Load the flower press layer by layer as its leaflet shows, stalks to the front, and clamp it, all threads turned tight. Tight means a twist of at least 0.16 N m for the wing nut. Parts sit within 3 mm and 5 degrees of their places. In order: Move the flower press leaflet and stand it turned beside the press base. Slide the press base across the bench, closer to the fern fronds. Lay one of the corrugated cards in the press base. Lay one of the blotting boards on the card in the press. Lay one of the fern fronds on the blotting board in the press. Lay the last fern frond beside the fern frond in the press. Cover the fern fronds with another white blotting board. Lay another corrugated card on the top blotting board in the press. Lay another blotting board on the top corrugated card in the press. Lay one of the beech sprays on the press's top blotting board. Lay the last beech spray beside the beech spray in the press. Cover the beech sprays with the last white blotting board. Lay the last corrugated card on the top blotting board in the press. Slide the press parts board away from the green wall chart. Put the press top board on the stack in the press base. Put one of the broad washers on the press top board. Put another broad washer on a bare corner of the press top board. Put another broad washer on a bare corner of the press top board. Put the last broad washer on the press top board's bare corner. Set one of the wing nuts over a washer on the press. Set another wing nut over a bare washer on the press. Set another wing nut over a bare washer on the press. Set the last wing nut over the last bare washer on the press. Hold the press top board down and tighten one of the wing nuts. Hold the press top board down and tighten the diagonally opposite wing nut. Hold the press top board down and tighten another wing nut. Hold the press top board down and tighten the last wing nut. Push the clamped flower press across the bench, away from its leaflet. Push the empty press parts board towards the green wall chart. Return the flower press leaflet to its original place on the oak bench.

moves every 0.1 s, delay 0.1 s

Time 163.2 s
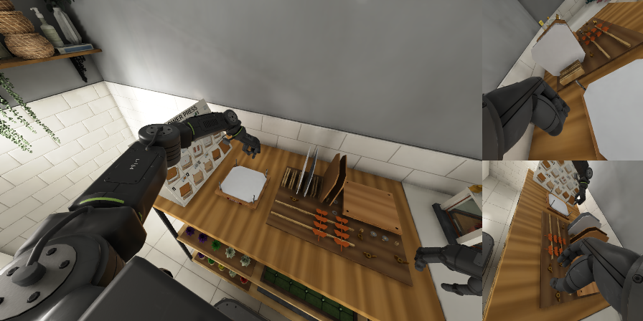C543 R605605272500600500447500585030t513518605i519561605m505560606r491534555l482533550e621559179 L515622387509600499402509515000t518462567i515460605m505463563r491466556l481468551e449564333 E526543

L499492499
hold
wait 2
Lt499500502i499497501
Lt499502515i499485503m500499509
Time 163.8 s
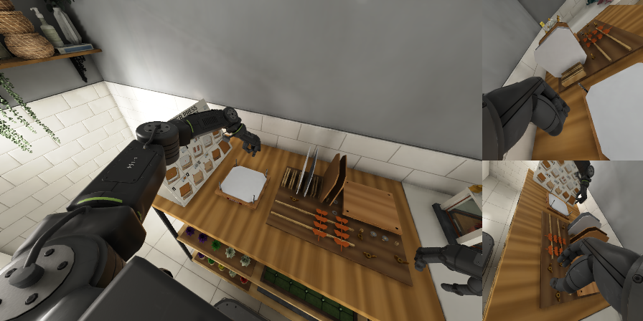C543 R605605272500600500447500585030t513518605i519561605m505560606r491534555l482533550e621559179 L515620387509600499402509515000t518462568i515459605m505463563r491466556l481468551e449564333 E526543

Lt497517532i500468503m499488529
Lt496536534i503463501m499469540
Lt496544521i504465497m500452532l501500499
Lt498532506i505478496m501462514
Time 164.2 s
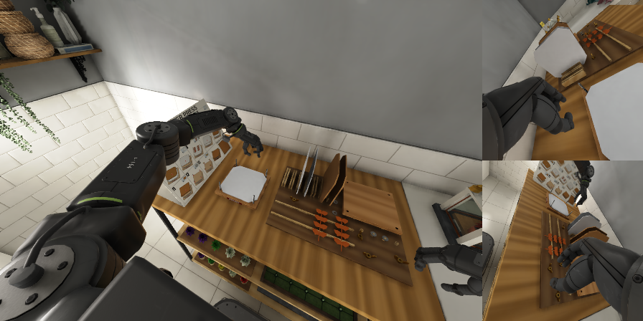C543 R605605272500600500447500585030t513518605i519561605m505560606r491534555l482533550e621559179 L515620387509600499402509515050t514493605i516423608m504436603r491466556l481468550e449564333 E526543

Lt499517499i504488497m501477502
Lt500507499m501489500
Lm501494500
Li500498499
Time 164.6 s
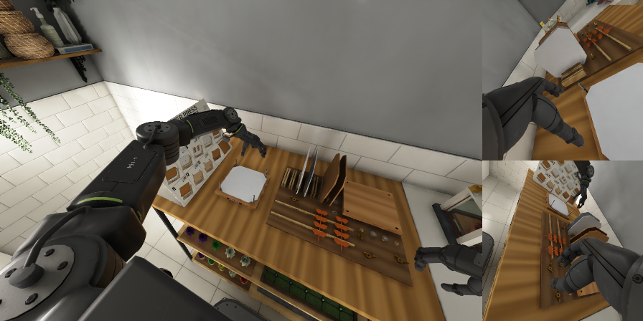C543 R605605272500600500447500585030t513518605i519561605m505560606r491534555l482533550e621559179 L515620387509600499402509515081t513510603i520412605m505411606r491466556l482468550e449564333 E526543

hold
hold
Le501511499
Le501517498
